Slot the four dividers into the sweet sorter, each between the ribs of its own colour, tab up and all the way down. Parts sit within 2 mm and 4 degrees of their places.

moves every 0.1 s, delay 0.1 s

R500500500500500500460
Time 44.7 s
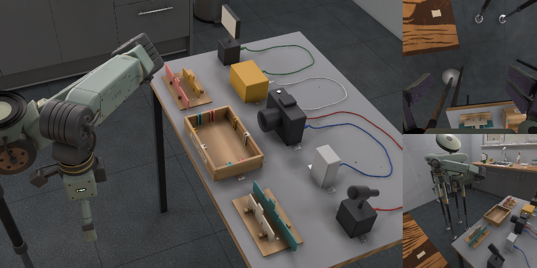C545 R447702396500600500475500597120e466669480

R503500501500498500460
R508501503500496500460
R518502507500492500460
R528503511500486500460
R538506514500481500460
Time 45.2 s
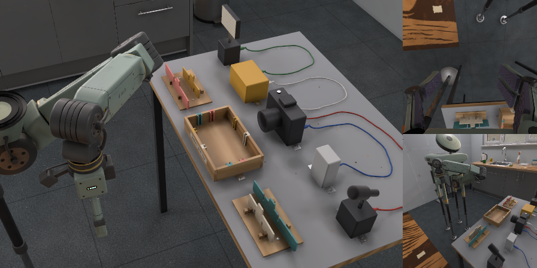C545 R455703399500600500463500593090e465671484

R544508517500478500460
R548509518500476500460
R549510519500476499460
R547511518500477499460
R549513518500476499467
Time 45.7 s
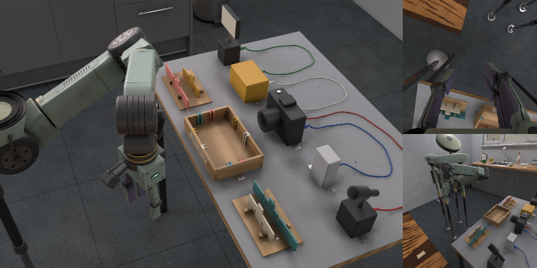C545 R480708409500600500427500569044e462674493

R548513518500476499500
R548514518501476499500
R548514518501476499500
R549515518500476499500
R548516518500476499500
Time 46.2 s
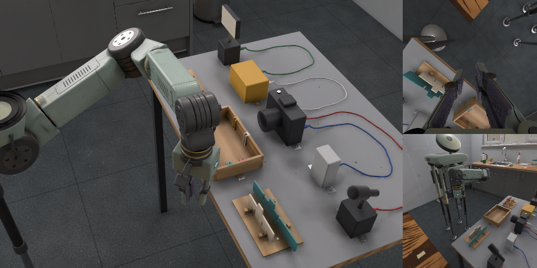C545 R506716419500600500405499530020e462676494

R548516518500476499500
R548516517500476499500
R549517517500476499500
R549518517500476499500
R547518517500477499500
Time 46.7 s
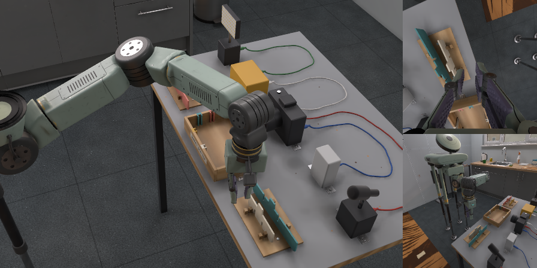C545 R532725429499600500401499485020e467681489

R542516514500480499500
R536515512501483499500
R525513508501488499500
R514508504500493499500
R506503500500497499500
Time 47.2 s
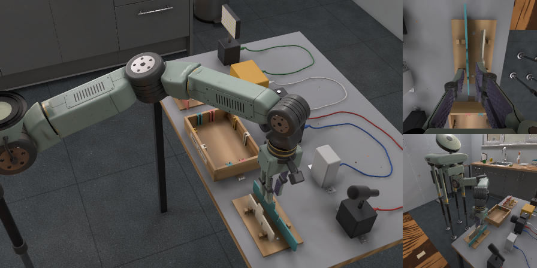C545 R548732435499600500409499459020e472685481

hold
R500501499500500499500
hold
hold
R500502500
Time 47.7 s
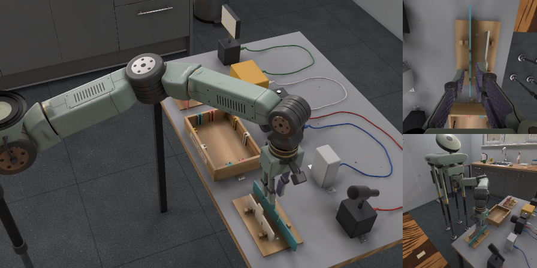C545 R548732435500600500409500458020e472685481

R500505500
R500510500
R500515500
R499516500
R499514500500500500480
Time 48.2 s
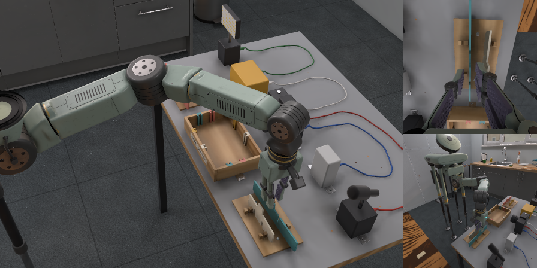C545 R548738435500600500409500458020e472688483

R500509500
R500505499
R500502499
hold
hold
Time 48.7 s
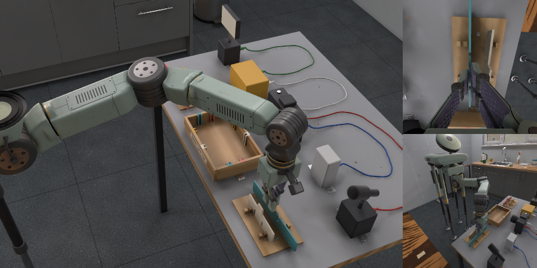C545 R548741435500600500409500458003e472689483

R500495500
R500489500
R500481500
R500475500
R500470500
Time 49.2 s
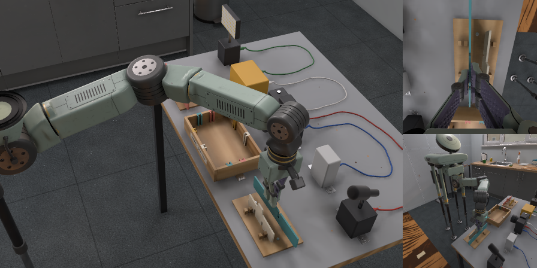C545 R548733435500600500409500458003e472685482

R499470502
R496473508
R491477515
R485484527499501500500
R479491538499501500500
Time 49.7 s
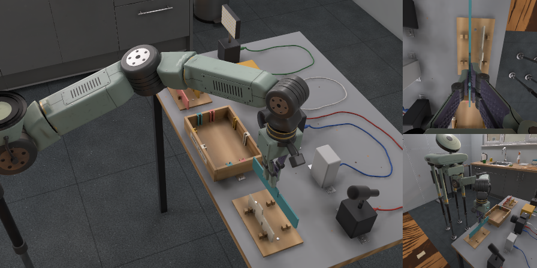C545 R544720441500600500409500459003e468679486

R474497545499501500500
R472499548499501500500
R472500548
R472501548499500501500
R471502550499501500500
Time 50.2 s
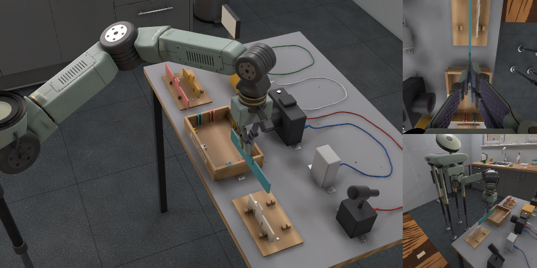C545 R529719466501600498408501460003e451678509

R472504550499501500500
R472507549499501500500
R473509547
R477510539499500501500
R483510530499500501500
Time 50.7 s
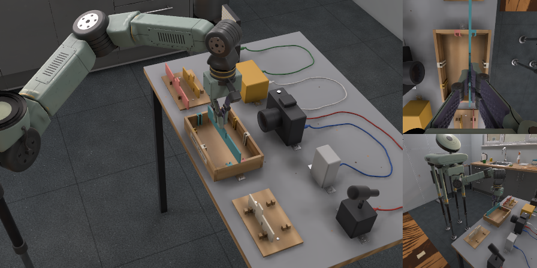C545 R514723491502600496408500461003e431682525

R489508519
R494505510
hold
hold
hold
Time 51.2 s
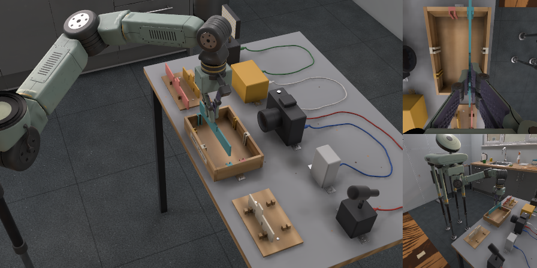C545 R511726497502600496408500461003e427684528

R500504500
R500508500
R500510500
R499510500
R499509501
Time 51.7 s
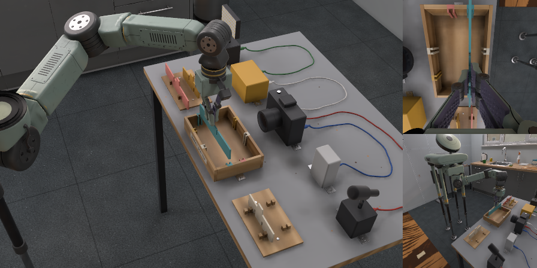C545 R511729497501600496408500461003e426686528

R499507502
R499507502
R499507501
R500508500501500501500
R501509499503500501500
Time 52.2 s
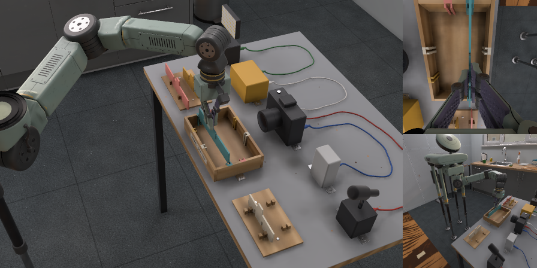C545 R511733497501600496408500461003e426688529

R501511498504500501500
R501512498
R500512499
R500510500
R500507500500500500500
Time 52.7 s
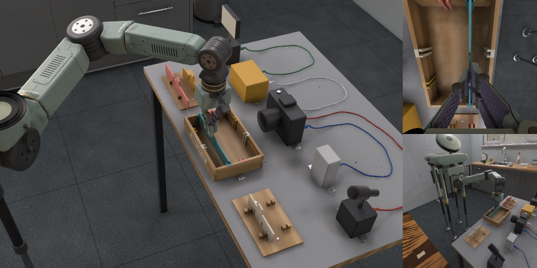C545 R511740497500600500408500461003e427690529

R500504500
hold
R500501500
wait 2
R500501500500500500510
R500501500500500500508
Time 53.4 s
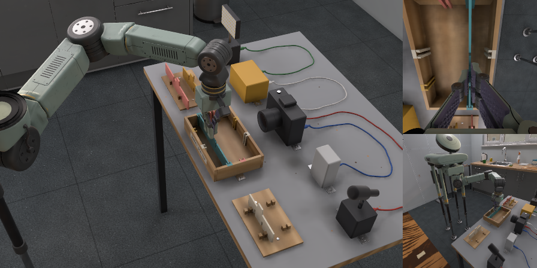C545 R511740497500600500408500461004e427690529

hold
hold
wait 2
R500496500
R500491500
R500484500
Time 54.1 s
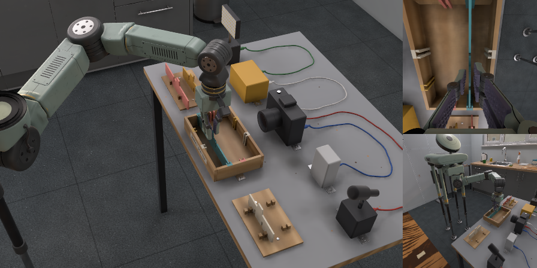C545 R511740497500600500408500461014e427689529

R500479502500500500506
R498478509
R496480518
R494484531
R491489539
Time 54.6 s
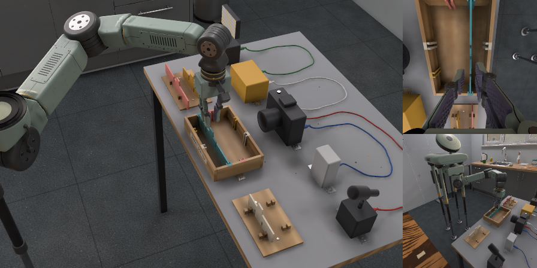C545 R510729502500600500408500461020e424685529

R489495545500499500500
R489499547
R489501549
R489501549
R489501548
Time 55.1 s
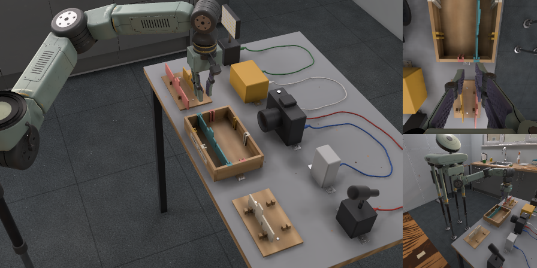C545 R504727527500600500408500461020e415686532

R488503549501499500500
R489506547
R490508545
R491509540
R493509532500499500500
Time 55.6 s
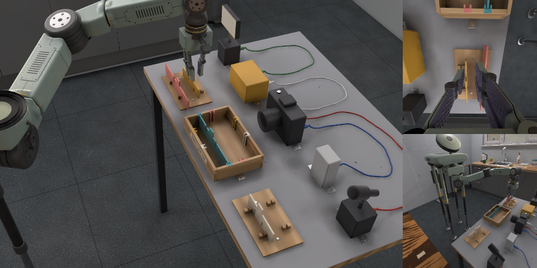C545 R498730552500600500408500460020e411688534

R496507520
R498505509
R499503503
R500501501
hold
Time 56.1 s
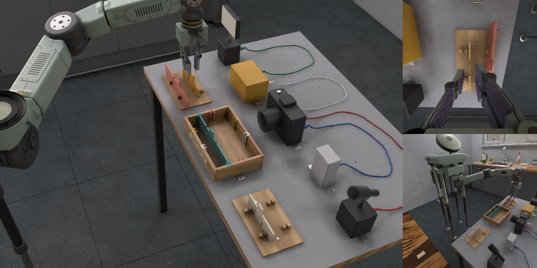C545 R496733560500600500409500459020e411690534

hold
R500503499
R500507499
R500513499
R500516499
R500515500
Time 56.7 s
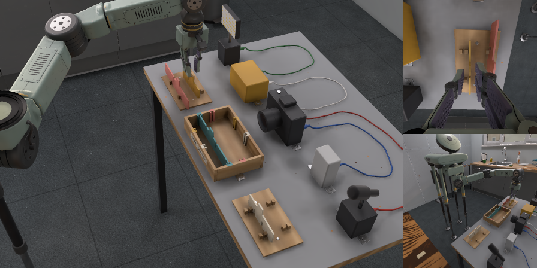C545 R496736560500600500409500459020e411692535

R500511500501500500480
R500507500
R500503500
R500501500
hold
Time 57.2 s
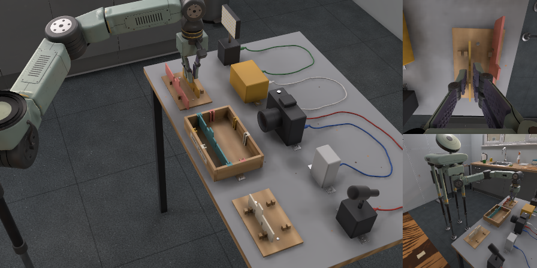C545 R496741560500600501409500459004e410693535

hold
hold
hold
R500495500
R500489500
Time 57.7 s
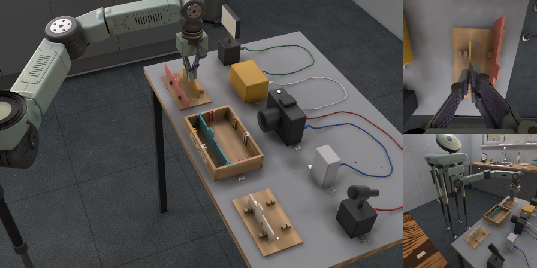C545 R496741560500600501409500459003e410693535

R500481500
R500475500
R500471500
R500470499
R502472495500504500500
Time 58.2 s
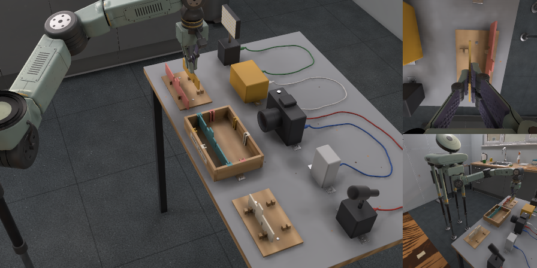C545 R496728560500600501409500459003e412686533

R504477488500510500500
R506485480500518499500
R507492473500523499500
R509497469501527499500
R510499466501530499500
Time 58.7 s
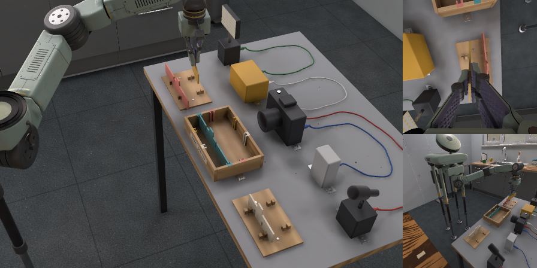C545 R499719550501600501401502487003e413683532

R510500465501530499500e502494498
R510500465500530499500e503492497
R510500464500531499500
R511500464501531499500
R511502464502530499500
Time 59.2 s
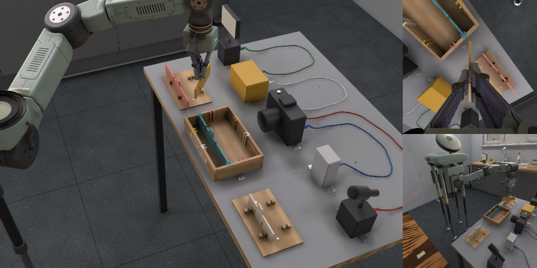C545 R505719531504600502410503544003e415682531

R510504464502530499500
R510507465501531499500
R510508467501529500500
R508510470502525500500
R506509477502519500500
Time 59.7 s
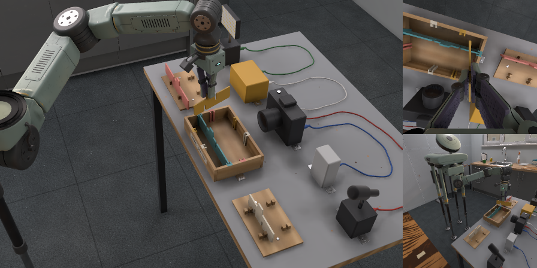C545 R510723512506600503447501585003e422684530

R504507486501513500500
R503505493500506500500
R501503497499502499500
hold
R500500501500500500500
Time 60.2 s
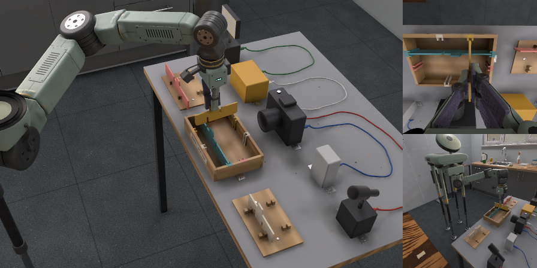C545 R512726506507600503462500592003e423686530

R500500501
hold
R500504500
R500508500
R500510501
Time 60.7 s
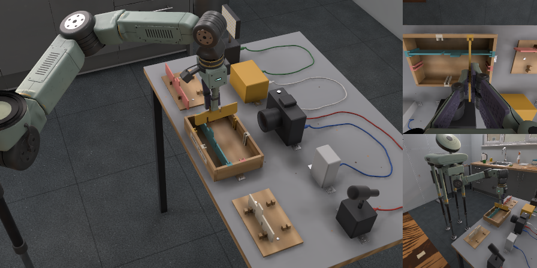C545 R512727506507600503462500592003e423687530

R499510501
R498509499
R498508499
R498507499
R499507499
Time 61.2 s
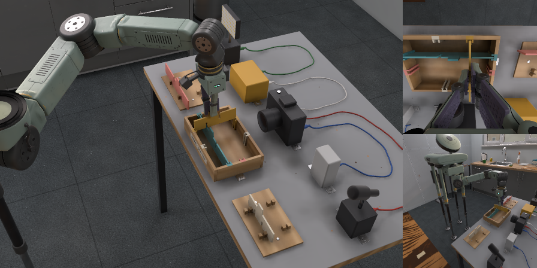C545 R511732506507600503462500592003e422689531

R500508500499500503500
R502510501498500506500
R502512501498500506500
R502514501498500504500
R501512500499500502500
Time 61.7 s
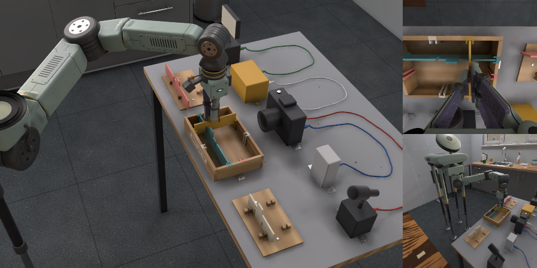C545 R512737507501600501461500592003e426692530

R501510500
R500506500
R500504500
hold
hold
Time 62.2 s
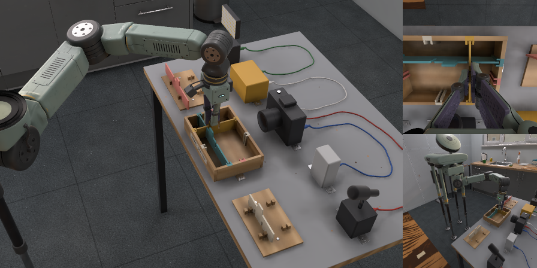C545 R512740507500600500461500592003e426693530

R500501500500500500510
R500501500500500500506
hold
hold
hold
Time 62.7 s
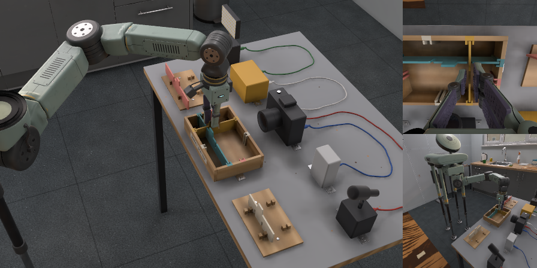C545 R512741507500600500461500592012e426693530

hold
hold
hold
R500496500
R500491500
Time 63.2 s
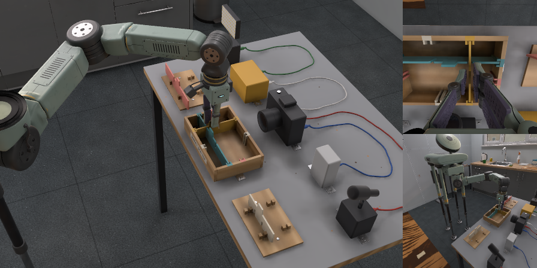C545 R512741507500600500461500592012e426693530

R500484501
R499480502500499500508
R497478506500494500500
R494479512500488500500
R489483519500482500500
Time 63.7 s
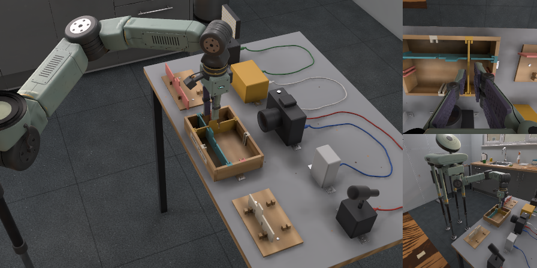C545 R511731509500600500456500590020e425688529

R486489525500477500500
R484495529500473500500
R483499531500471500500
R482500532500470501500
R482500530500471501500
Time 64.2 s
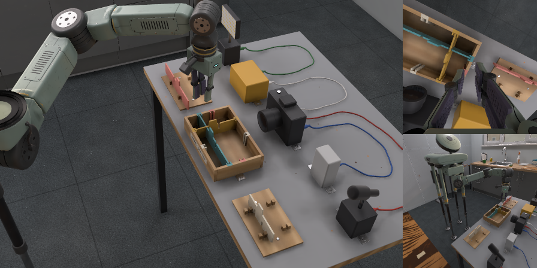C545 R503727523500600500420500559020e414685532

R483500530500471500500
R483500531500471500500
R483502531500471500500
R483504530500471500500
R483506531500470500500
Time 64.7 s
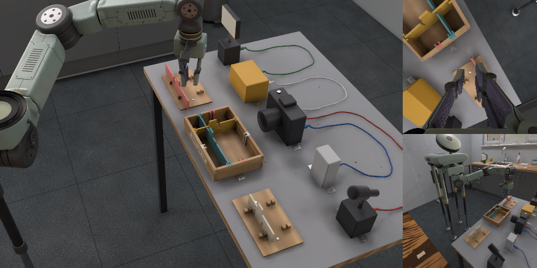C545 R494728540500600500400500509020e404684534

R483507530501471500500
R485509525501476500500
R488509520500481500500
R493507512500489500500
R497505506500494500500
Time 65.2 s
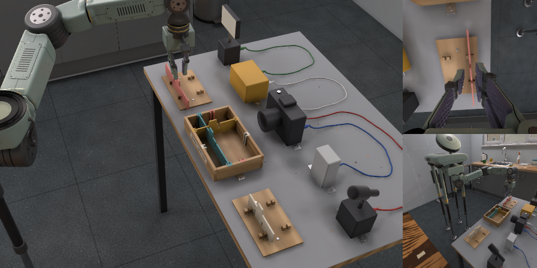C545 R486732553500600500406500465020e398685535

R499502502
hold
hold
hold
R501504500
R501508499500500501500
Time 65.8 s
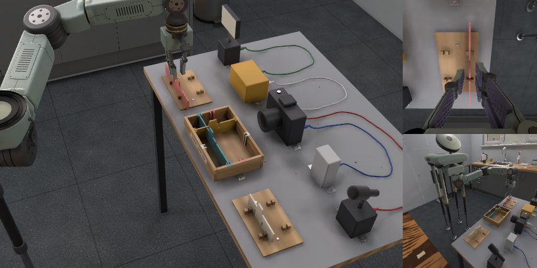C545 R485733554501600500408501462020e398686535

R500513499
R500515499
R500514500
R500512500500500500480
R500508500
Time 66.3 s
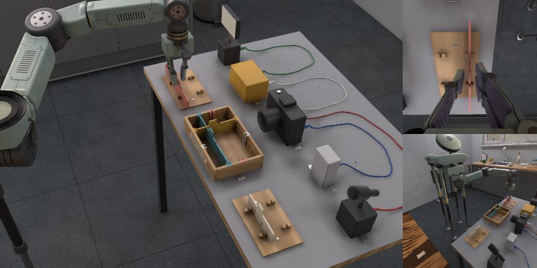C545 R485740554500600500408500462020e398689536

hold
hold
R500500500
hold
hold
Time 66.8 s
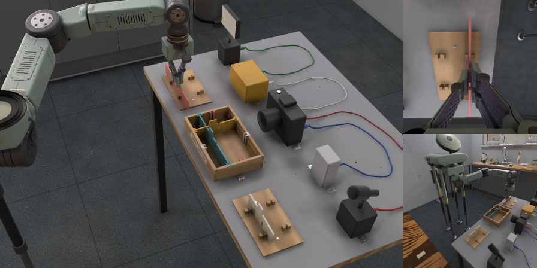C545 R485741554500600500408500462003e397689536

R500495500
R500489500
R500481500
R500475500
R500470500500499500500
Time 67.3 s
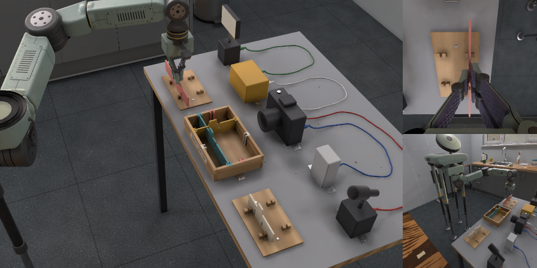C545 R485735554500600500408500462003e398686535

R501469500
R502472497500495500500
R504477494500489500500
R507484489500482500500
R509492486500476500500
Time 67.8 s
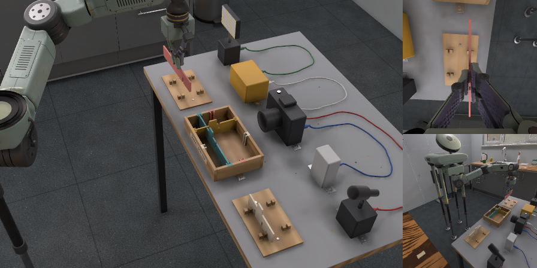C545 R487721552500600500413500451003e401679533

R511498483499471500500
R512499481499468500500
R512500481499468500500
R513500481499468500500
R513500481500468500500
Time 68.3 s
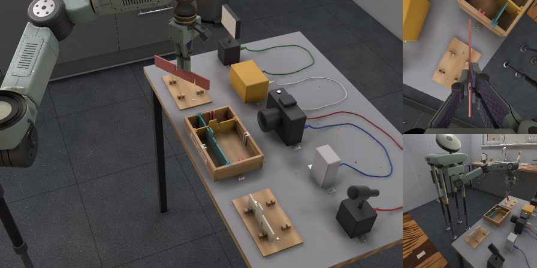C545 R493720542500600499452499412003e405675531

R512500481500468501500
R512500481499468500500
R512500481499467500500e510497496
R512499481499467500500e511502498
R512500481499468501500e512500497
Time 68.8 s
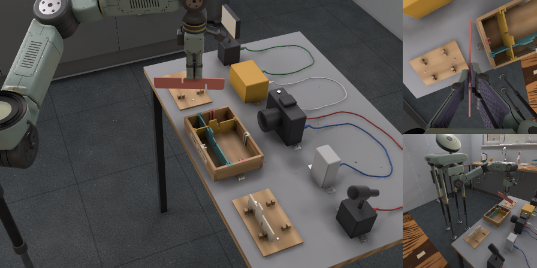C545 R500720532500600498510498401003e411673529

R512500481499467501500
R512500481499468500500e512500497
R513500481499467500500e513504498
R513500481499468501500e513501496
R512500481499467501500e513498495
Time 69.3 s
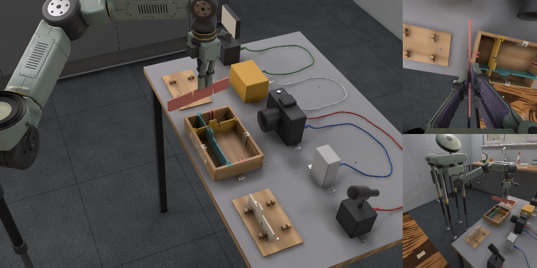C545 R506720522501600497565497424003e417672527

R512500480500467501500e513503497
R512500481500468501500e513503496
R512500481499468501500
R512501481499467501500e513501495
R512503481499468501500e514507497
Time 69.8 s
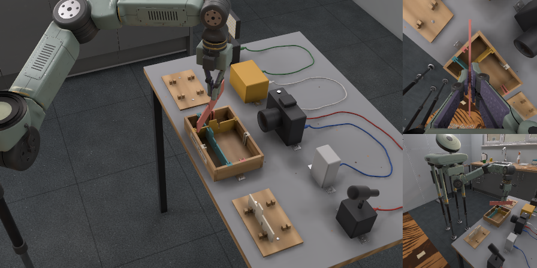C545 R513720511501600496597498475003e424672524

R512508481499468501500e513504496
R512509482499469501500e511499494
R510509484499473501500
R508509488499479500500e508505498
R505508493500487500500e506510501
